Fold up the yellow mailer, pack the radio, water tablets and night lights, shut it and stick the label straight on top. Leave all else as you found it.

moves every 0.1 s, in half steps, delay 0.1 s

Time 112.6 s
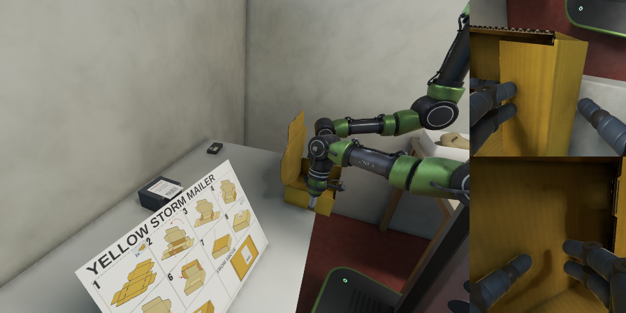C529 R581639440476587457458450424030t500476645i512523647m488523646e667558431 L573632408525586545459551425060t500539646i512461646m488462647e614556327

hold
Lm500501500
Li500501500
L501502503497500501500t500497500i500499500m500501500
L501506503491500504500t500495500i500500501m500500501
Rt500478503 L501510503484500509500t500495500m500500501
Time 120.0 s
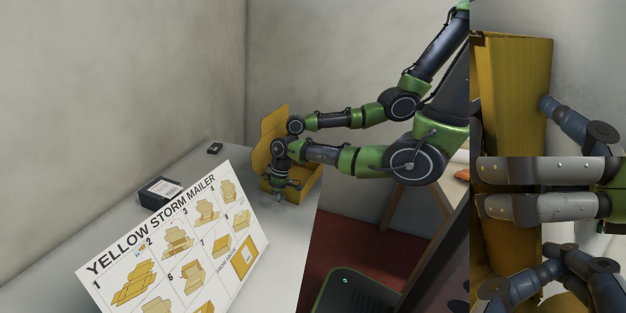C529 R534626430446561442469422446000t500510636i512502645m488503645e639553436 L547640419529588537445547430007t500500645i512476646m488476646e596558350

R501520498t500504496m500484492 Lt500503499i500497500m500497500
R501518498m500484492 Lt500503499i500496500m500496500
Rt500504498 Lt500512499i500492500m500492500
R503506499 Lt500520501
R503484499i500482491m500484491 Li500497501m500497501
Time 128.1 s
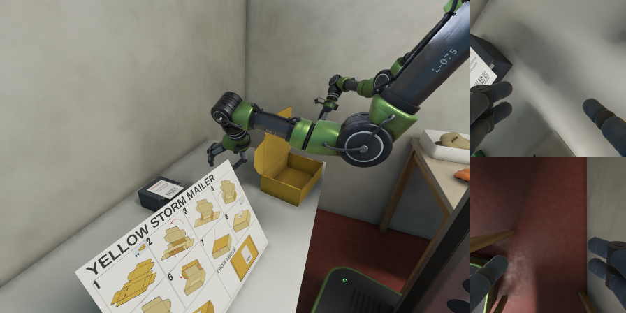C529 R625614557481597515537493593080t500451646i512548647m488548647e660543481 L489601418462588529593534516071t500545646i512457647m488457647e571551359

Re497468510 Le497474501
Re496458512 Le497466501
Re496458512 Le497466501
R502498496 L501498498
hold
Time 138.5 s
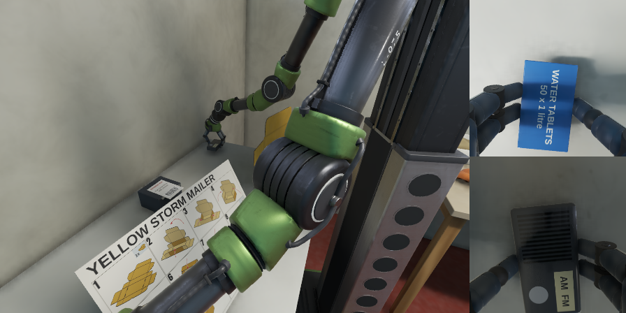C529 R470634534504599513596500471053t500465645i512535646m488535646e543545466 L436634262488597479412500547044t500530645i512469646m488469646e524545311

R503396501497486499500 L487416532499516498500
R503378501496470500500 L470414561496530498500
R503364501494460502500 L457414586493540497500
R503360501493454500500 L452414597492544498500
R503358501493452500500 L452412599492546498500
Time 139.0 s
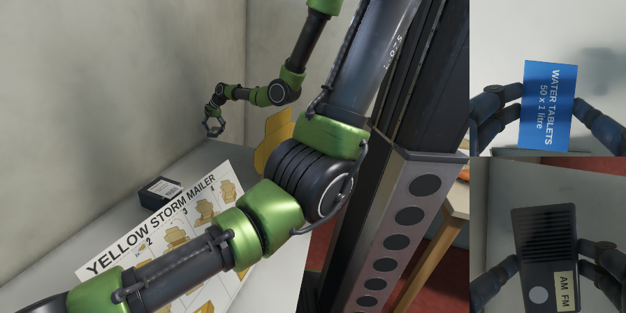C529 R470613534502599512598500482053t500465645i512535646m488535646e547548463 L432617270486597478419501559044t500530645i512469646m488469646e527547315

R503356501493452500500 L453412601492546498500
R508356502493452500500 L452412599492546498500
R515360498492450498500 L452412599493546500500
R541376486492450498500 L452412599493548500500
R564400467492452498500 L452414599493548500500
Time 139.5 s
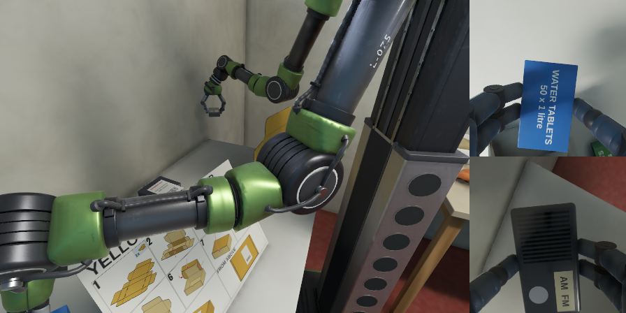C529 R471585534499600508599500515053t500465645i512535646m488535646e545546468 L421600290480595477442507581044t500530645i512469646m488469646e523547320

R569434433493458497500 L452414599492548503500
R562462399493466497500 L453412598492546503500
R548482375496472498500 L458416602492546503500
R538492362496476498500 L465420605494546502500
R535498357496478498500 L488438612495548503500
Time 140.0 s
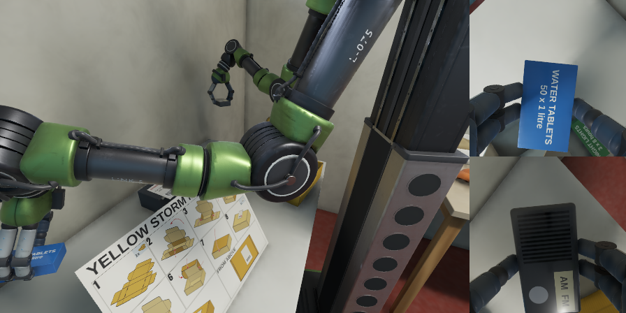C529 R482571520498600504591500542053t500465645i512535646m488535646e550548463 L411582311472594480471512595044t500530645i512469646m488469646e515544323

R533498358496478498500 L514458616493548504500
R536500359494478499500 L546484618493548504500
R536498359494478499500 L570506614494548506500
R536500359494478499500 L586520609494548506500
R533498365496480498500 L591528606494548506500
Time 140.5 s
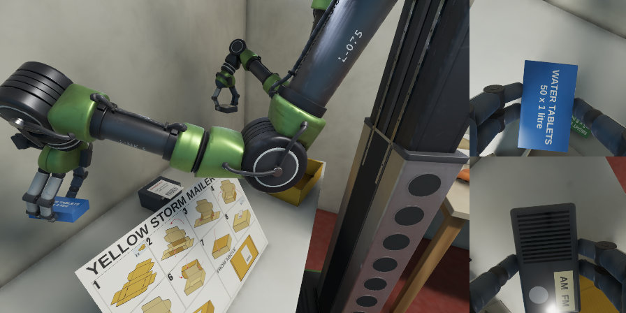C529 R489571492499600502583500556053t500465645i512535646m488535646e562552447 L413575334463592486504517599044t500530645i512469646m488469646e516545329

R525498401496486498500 L591530603496546505500
L591532603496546505500
R505500478 L591532603497546507500
L591532603497548507500
L591530603497548507500
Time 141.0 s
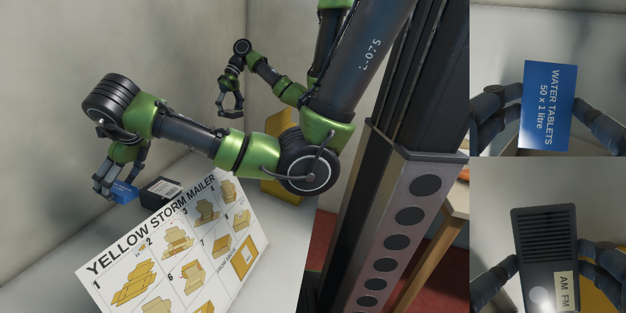C529 R494571474500600500578500563053t500465645i512535646m488535646e570553440 L431581356456590496534521591044t500530645i512469646m488469646e532550334

L588528598497546507500
L565518570499532506500
hold
hold
R502498499 L504500502
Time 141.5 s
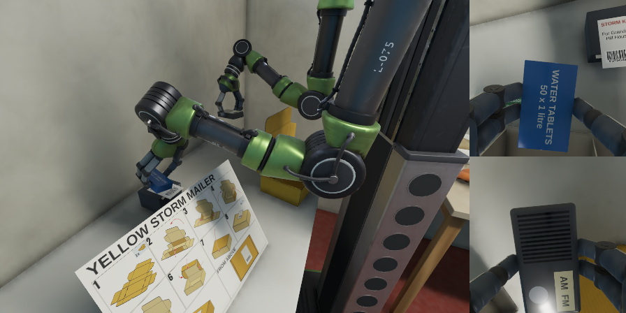C529 R494571474500600500578500563053t500465645i512535646m488535646e570553440 L446586374452588506556525579044t500530645i512469646m488469646e543552334

hold
hold
B500500497
B499499489
B497497478
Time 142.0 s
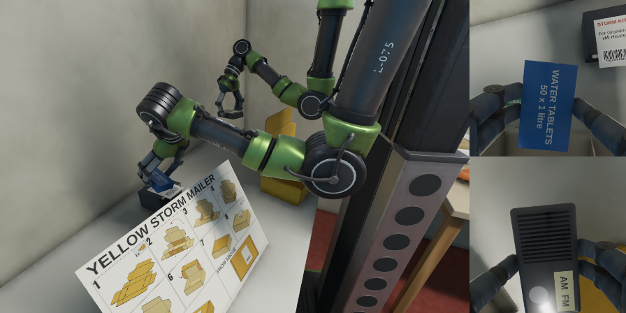C529 R494571474500600500578500563053t500465645i512535646m488535646e571553440 L446586375453588507557525578044t500530645i512469646m488469646e543552334

B496495466
L504498502 B495494455
B494494446
B493493438
B492492431
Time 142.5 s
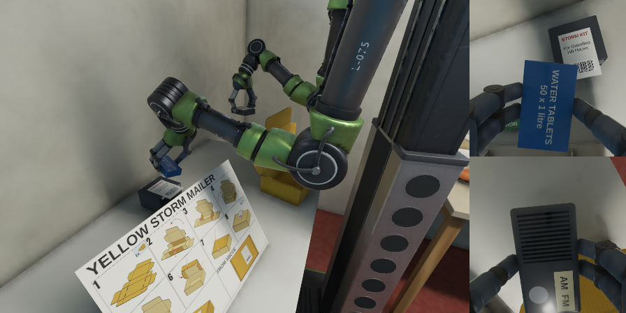C529 R510571487500600500586500551053t500465645i512535646m488535646e581553443 L449586396454588513568525569044t500530645i512469646m488469646e540552342

B492491426
B492491423
B491491423
B491491424
B492491426
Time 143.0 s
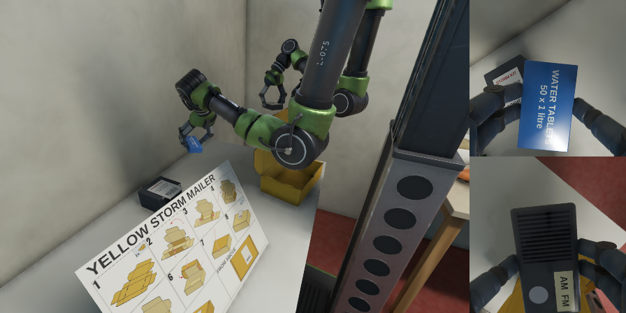C529 R547571507500600500597500526053t500465645i512535646m488535646e603553444 L463586436459588525584525548044t500530645i512469646m488469646e535552359

B492492430
B493493437
B494494446
B495494455
B496495465
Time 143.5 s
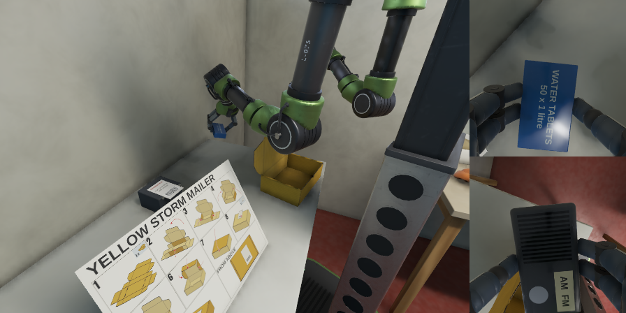C529 R584571515500600500600500501053t500465645i512535646m488535646e622553440 L484586467467588535593525526044t500530645i512469646m488469646e535552374

B497497477
Lt500486497 B499499489
hold
hold
hold
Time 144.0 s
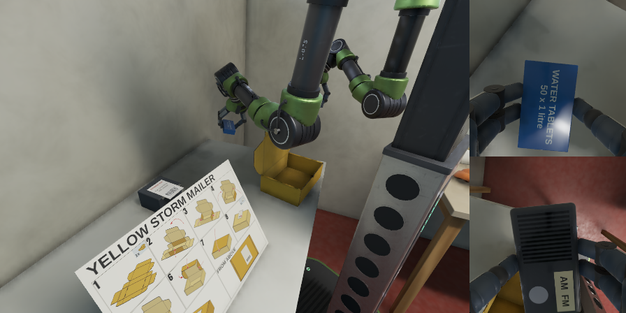C529 R595571515500600500600500493053t500465645i512535646m488535646e628553438 L492586475470588537595525518044t500531645i512469646m488469646e536552379

hold
hold
R489506456502490501500 L515458481499494498500
R473512412504478501500 L528418464499488496500
R460518376504470499500 L540386451498484493500
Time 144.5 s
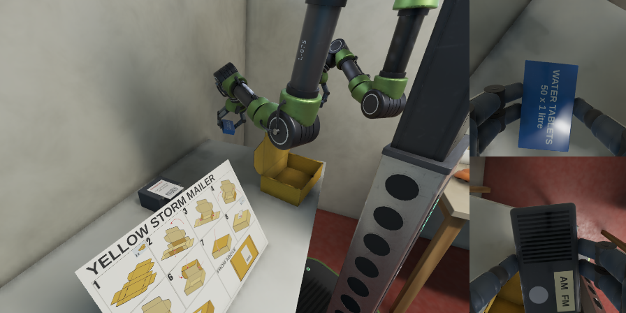C529 R594571514500600500600500494053t500465645i512535646m488535646e628553437 L492585475470588537595525519044t500531645i512470646m488469646e536552379

R458520363506466500500 L546378444498482493500
R456520360504466501500 L554380444498480493500
R458522363504464501500 L566388445500480492500
R459522363503464503500 L587412451498480491500
R459524363503464503500 L611438457496482493500
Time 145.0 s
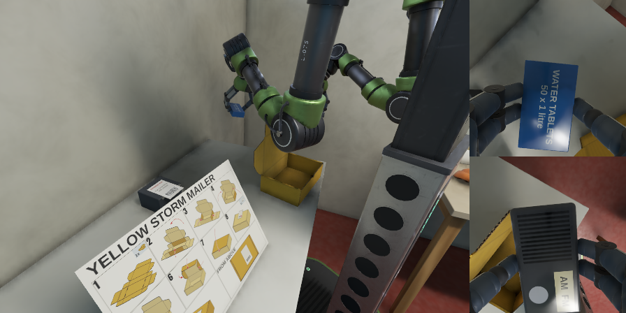C529 R586576488500600504599499517053t500465645i512535646m488535646e639549416 L502562464469590532593521531044t500531645i512470646m488469646e538553376

R459522363503466503500 L628464461494482492500
R458522361503466503500 L631480464496482493500
R458522361503466503500 L596492474
R458522363503464505500 L554496485
R455524364503464505500
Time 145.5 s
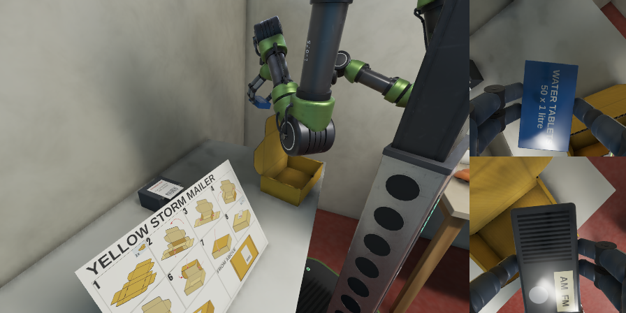C529 R577581461498600507592499540053t500465645i512535646m488535646e662542414 L525554457470592526589517542044t500531645i512470646m488469646e542553369

R452530369503464505500
R448548385503464505500 L500500500501500498500
R443568411503464505500
R439590455503464505500
R440606499503466505500
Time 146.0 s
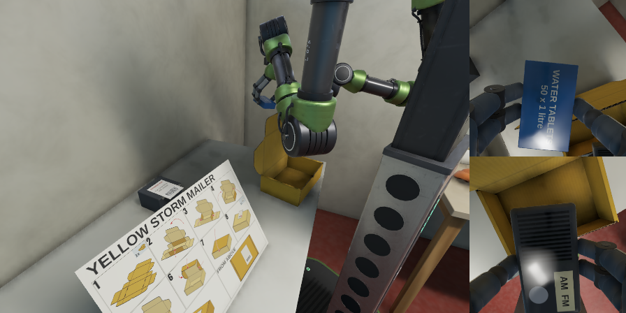C529 R568589437494599509578499562053t500465645i512535646m488535646e670543437 L527554457471592526589516543044t500531645i512470646m488469646e542553368

R444616533501466504500
R450612547501468504500
R465580538501476504500
R480542522
hold
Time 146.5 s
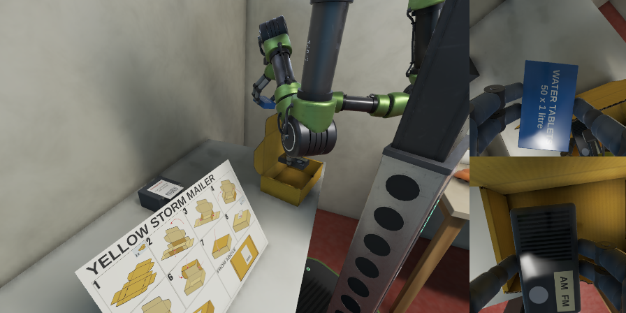C529 R557610441490599509562500578053t500465645i512535646m488535646e658548434 L527554456471592526589516543044t500531645i512470646m488469646e542553368

R498502501
hold
hold
R501540498
R501580498
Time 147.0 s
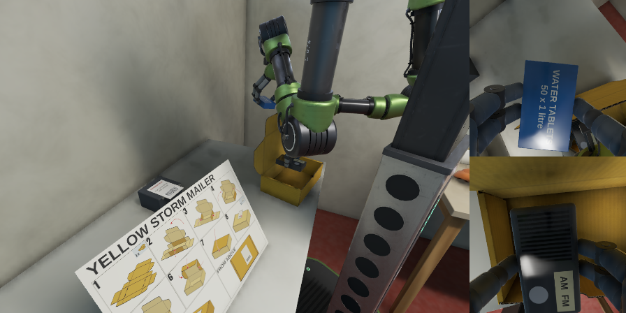C529 R556612442489599509561500580053t500465645i512535646m488535646e657548434 L527554456471592526589516543044t500531645i512470646m488469646e542553368

R502612499
R502616499
R502604499
R502584499
R502562499
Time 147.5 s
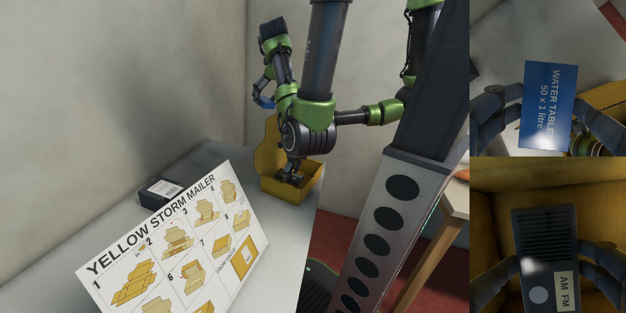C529 R556632442489599509561500580053t500465645i512535646m488535646e653549435 L527554456471592526589516543044t500531645i512470646m488469646e542553368

R502544499
hold
hold
hold
R501500498
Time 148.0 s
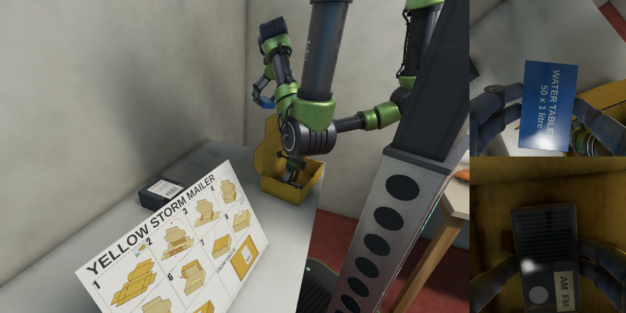C529 R556641442489599509561500580053t500465645i512535646m488535646e650550435 L527554456471592526589516543044t500531645i512470646m488469646e542553368

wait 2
Rt500508499i500493499m500493499
Rt500499500i500499500m500500501
Rt500498500i500501500m500501500
Rt500498500i500503500m500503500
Rt500497500i500504500m500504500
Rt500492500i500508500m500508500
Ri500506500m500506500
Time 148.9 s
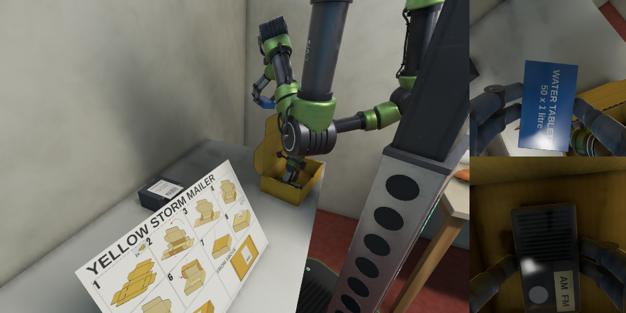C529 R556641442489599509561500580059t500462645i512538646m488538647e650550435 L527554456471592526589516543044t500531645i512470646m488469646e542553368

hold
hold
hold
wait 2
R502484499
R501466498
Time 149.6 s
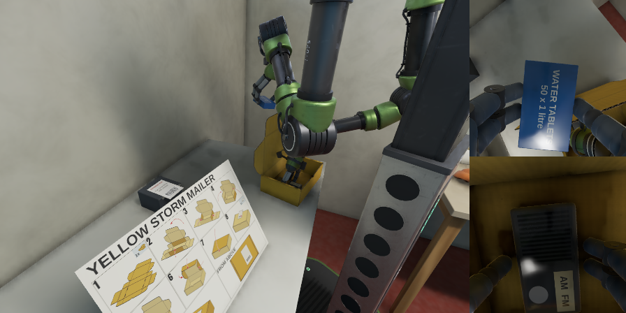C529 R556641442489599509561500580071t500455645i512543646m488544647e650550435 L527554456471592526589516543044t500531645i512470646m488469646e542553368

R501440498
R500420500
R501406498
R502400499
R502398499
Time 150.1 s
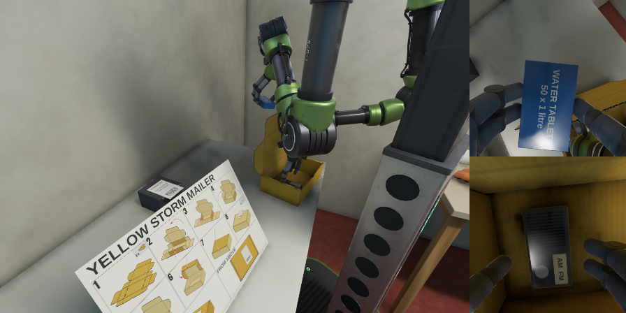C529 R556627442489599509561500580071t500455645i512543646m488544647e654549434 L527554456471592526589516543044t500531645i512470646m488469646e542553368

R505404503501500498500 L507500496500498500500
R531440525502500494500 L546500489499494498500
R561482549504502491500 L590500480499488496500
R585512570505504487500 L623498472498484493500
R596524577504508485500 L639498468500482492500
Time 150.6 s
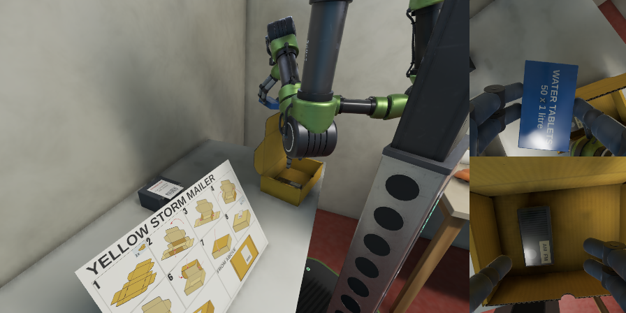C529 R561614447492599510561497579072t500455645i512543646m488544647e658547431 L535554455471593524587515546044t500531645i512470646m488469646e542553366

R599522580503510480500 L643498467500482492500
R601520580503512474500 L643500469501482490500
R598512584501516471500 L640506471501480490500
R595504587501520471500 L633520475501480490500
R591494594502522478500 L603554488501480490500
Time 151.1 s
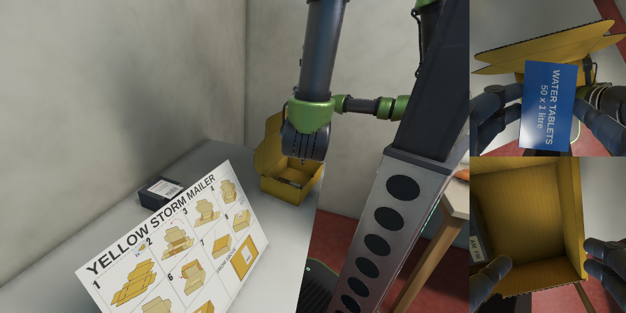C529 R581618463507599511566487574072t500455645i512543646m488544647e656546418 L564554449473594520581511557044t500531645i512470646m488469646e540553364

R586486599502522484500 L568590501501482490500
R576484605500518492500 L527618515501482490500
R561486607497512497500 L498632524501482490500
R534490608497498510500 L478638529501482490500
R506494603501484519500 L471640532501482490500
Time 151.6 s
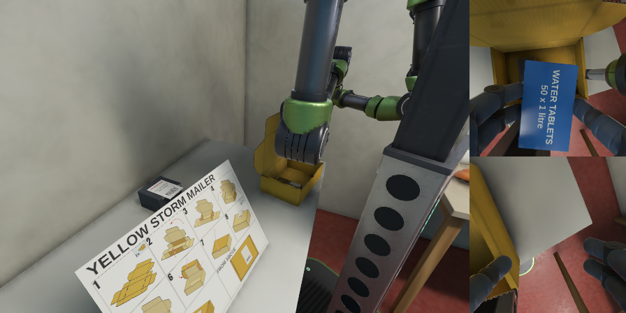C529 R597616484515598508573483566072t500455645i512543646m488544647e642548414 L575574451476596517573506568044t500531645i512470646m488470646e537552361

R487492596507476527500 L471642532502480492500
R477488589513474530500 L471642532502480492500
R472480584518474534500 L471640530504480493500
R472476575518478534500 L472632528504482493500
R480478553514484524500 L476596519
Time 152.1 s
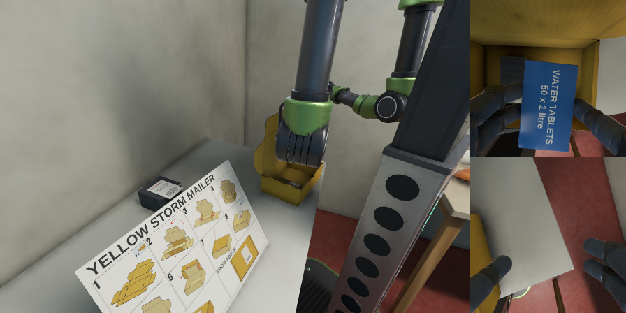C529 R593613503494599515564492576072t500455645i512543646m488544647e632551424 L569602457479597514564502577044t500531645i512470646m488470646e536552356

L485554510503492497500
R495494511
hold
hold
hold
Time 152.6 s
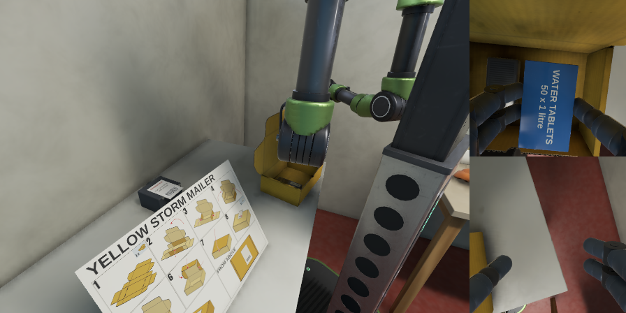C529 R591611509485597519561494579072t500455645i512543646m488544647e630552428 L567612460481597515560500580044t500531645i512470646m488470646e537552357

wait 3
L498500499
hold
hold
L501498498
hold
hold
L501538496
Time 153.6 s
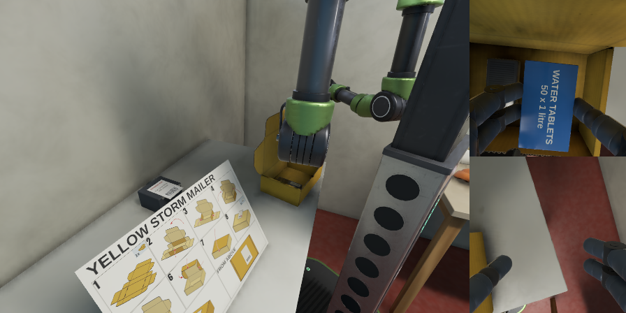C529 R591611509485597519561494579072t500455645i512543646m488544647e630552428 L567612460481597515560500580044t500531645i512470646m488470646e537552357

L501580496
L501612496
L501618496
L501604496
L501586498
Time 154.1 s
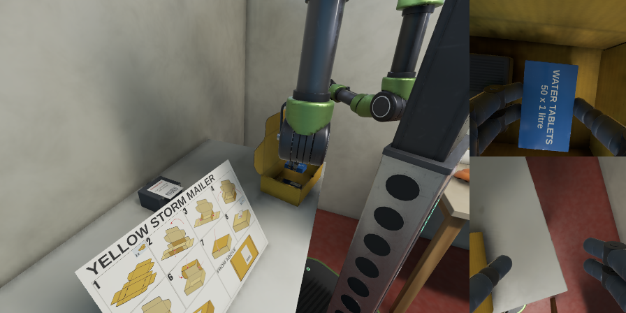C529 R591611509485597519561494579072t500455645i512543646m488544647e630552428 L567629459480597514560500580044t500531645i512470646m488470646e538552359

L501562498
L501544498
L501524498
hold
hold
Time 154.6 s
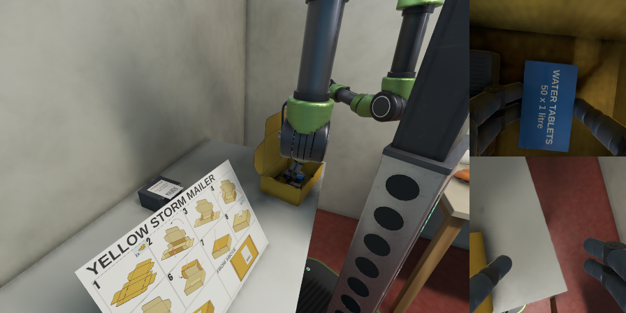C529 R591611509485597519561494579072t500455645i512543646m488544647e630552428 L567640459480597515560500580044t500531645i512470646m488470646e539553363

Lt500486497i500514496m500514496
hold
hold
L501500498t500492499i500507499m500507499
Lt500499500i500499501m500499501
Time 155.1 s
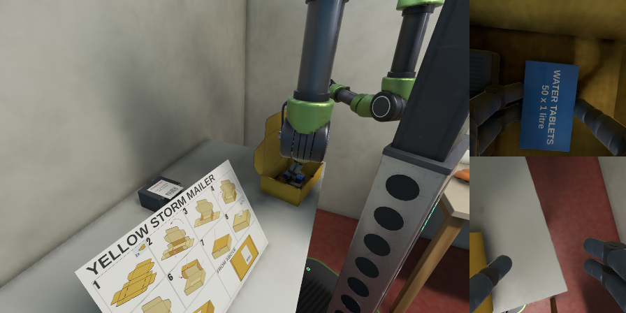C529 R591611509485597519561494579072t500455645i512543646m488544647e630552428 L567640459481597515560500580044t500532645i512470646m488470646e539553363

Lt500501499i500498500m500498500
Lt500502500i500497500m500497500
Lt500503500i500496500m500496500
Lt500507500i500492500m500492500
Lt500507500
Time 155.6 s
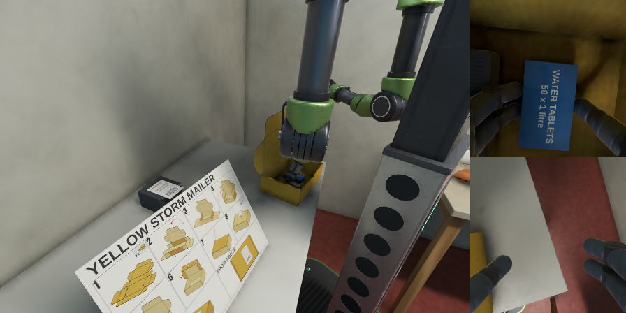C529 R591611509485597519561494579072t500455645i512543646m488544647e630552428 L567640459481597515560500580052t500535645i512466647m488466647e539553363

hold
Lm500496500
hold
Lm500497500
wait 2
R494492500502484501500t500509500i500491500m500492500 L499484498
R484486504504468501500t500513500i500488500m500488500 L499464498
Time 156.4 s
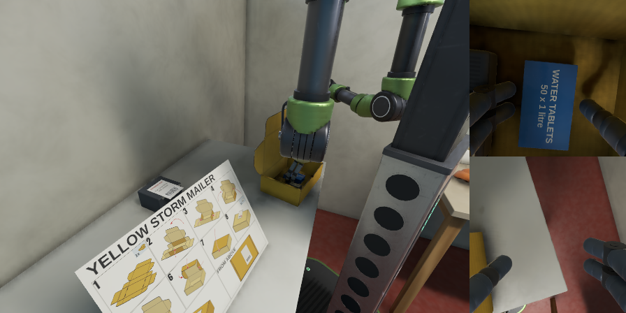C529 R591611509485597519561494579072t500455645i512543646m488544647e630552428 L567640459480597515560500580064t500541645i512460646m488459646e539553363

R478482505512460501500t500512500i500488500m500488500 L501428498m500500501
R474480505520458501500t500512500i500488500m500488500 L501398498m500501500
R474478505526458503500t500511500i500488500m500488500 L501376498
R474478505526456503500t500504500i500497500m500497500 L503366495498502499500
R476478504527458501500t500502500i500498500m500498500 L518366486492504498500m500501500
